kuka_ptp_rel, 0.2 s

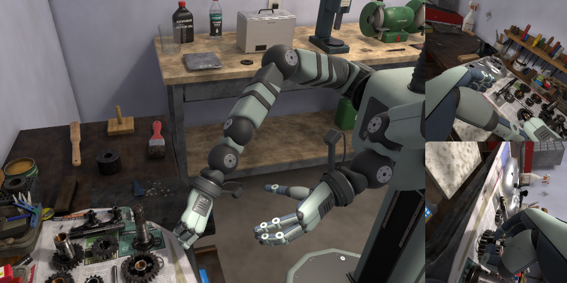R joints 115 -6 41 69 10 1 -83, 654 97 45, 58 -9 -81, 25 96 7, 4, tips 14 26 90, 15 49 92, 6 38 53, -8 35 47. L joints 153 28 41 143 68 42 107, 506 194 204, 81 -48 -33, -48 -87 10, 81, tips 13 10 103, 18 -89 104, 3 -89 105, -11 -90 102. Torso joints 674. Camera 683 572 630, -18 -80 -57, -98 22 -1

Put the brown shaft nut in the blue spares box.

R: PTP_REL {A1 6.02, A2 5.51, A3 0.95, A4 13.69, A5 2.83, A6 6.53, A7 2.56}
R: GRIP(0.0)
R: SET_ring({ring_x 0.0, ring_y 1.0, ring_z -1.2})
L: PTP_REL {A1 -0.18, A2 -0.02, A3 -0.09, A4 -0.01, A5 -0.02, A6 0.22, A7 0.06}
SET_torso({t1 0.8})
